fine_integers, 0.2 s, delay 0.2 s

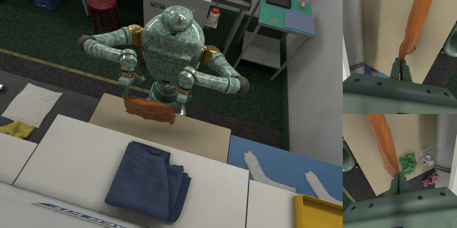R 497 -148 311, 42 0 -91, 91 0 42, 2. L 497 150 309, 41 0 -91, -91 1 -41, 4. Base. Camera 996 151 1198, -46 -3 -89, -26 96 10
49714,-14767,31139,19811,19804,4409,191,49712,14966,30874,-19814,19907,-4217,393,0,0,0

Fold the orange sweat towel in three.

49754,-14666,31142,19796,19799,4392,23,49798,15052,30808,-19819,19899,-4237,0,1620,9859,-28
